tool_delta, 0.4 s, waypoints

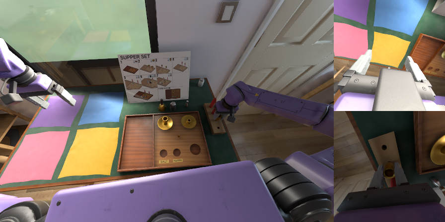R 296 558 310, 0 100 0, -100 0 1, 29. L -437 364 264, 0 100 0, 99 0 14, 94. Base. Head -8 58. Camera 629, 0 85 53, 100 0 0

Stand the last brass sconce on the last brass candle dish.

R508544448500500498471 L500500500 B500500500
